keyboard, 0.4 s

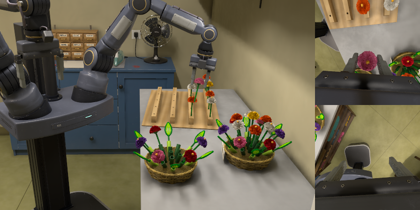R -345 308 943, 0 100 0, -73 0 -69, 110. L 195 451 1370, -12 99 -1, 96 12 -27, 47. Base. Camera 1512, 1 38 93, 100 -2 0

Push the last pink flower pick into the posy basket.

L> a29 f25 s90 k4 q1 j2 x10
